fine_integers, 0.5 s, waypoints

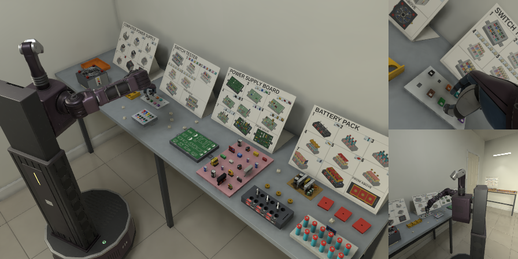R 587 -174 54, -1 0 -100, 94 -35 -1, 13, tips 12 22 104, 13 58 106, 5 37 62, -8 33 55, -18 33 49. Base. Camera -810 -1262 1210, 67 39 -64, 46 -89 -6
58724,-17362,5367,-25766,-17898,60,1299,1221,2155,10429,1286,5750,10557,545,3677,6206,-787,3349,5518,-1821,3263,4946,0,0,0

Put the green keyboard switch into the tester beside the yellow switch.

58927,-17322,2323,-25707,-18015,-19,1293,1234,2160,10430,1274,5798,10553,536,3691,6164,-789,3341,5518,-1810,3264,4953,-7,10,4
